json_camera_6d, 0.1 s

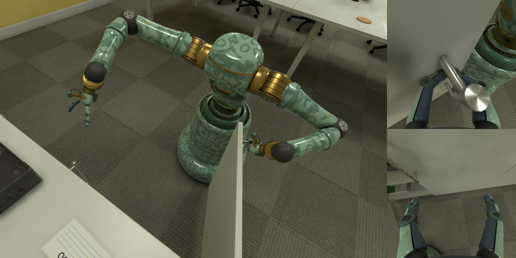R -413 -44 689, -49 84 23, -79 -54 30, 83, tips 0 -49 96, 0 49 97. L 177 57 756, -66 -11 74, 66 -55 51, 0, tips 0 5 95, 0 1 93. Camera 1234, 11 -61 -79
{"right": {"position": [-0.413, -0.044, 0.689], "rotation": [-0.379, 0.035, -0.925, -0.788, -0.536, 0.303], "gripper": 0.083, "thumb": [0.000, -0.049, 0.096], "index": [0.000, 0.049, 0.097]}, "left": {"position": [0.177, 0.057, 0.756], "rotation": [-0.353, -0.827, -0.438, 0.662, -0.551, 0.508], "gripper": 0.000, "thumb": [0.000, 0.005, 0.095], "index": [0.000, 0.001, 0.093]}}

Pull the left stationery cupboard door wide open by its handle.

{"right": {"position": [-0.413, -0.044, 0.689], "rotation": [-0.380, 0.035, -0.924, -0.788, -0.536, 0.304], "gripper": 0.083, "thumb": [0.000, -0.049, 0.096], "index": [0.000, 0.049, 0.097]}, "left": {"position": [0.192, 0.062, 0.755], "rotation": [-0.380, -0.815, -0.438, 0.634, -0.574, 0.518], "gripper": 0.000, "thumb": [0.000, 0.005, 0.094], "index": [0.000, -0.002, 0.094]}}
